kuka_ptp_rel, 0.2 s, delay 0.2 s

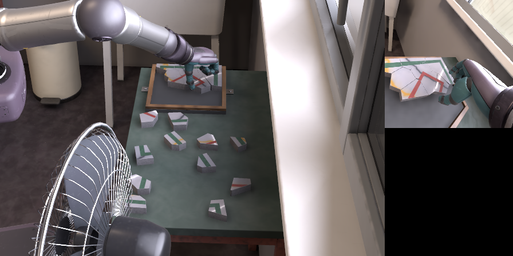R joints 33 72 54 97 -142 22 87, 648 125 52, 19 9 -98, 89 41 21, 48, tips 15 3 125, 14 89 125, 7 43 74, -10 40 66, -21 39 59. Torso joints 694. Base. Camera 235 -1382 1052, 20 77 -60, 97 -24 1

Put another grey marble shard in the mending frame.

PTP_REL {A1 -0.31, A2 -1.08, A3 1.50, A4 2.53, A5 3.20, A6 9.16, A7 4.90}
GRIP(46.4)
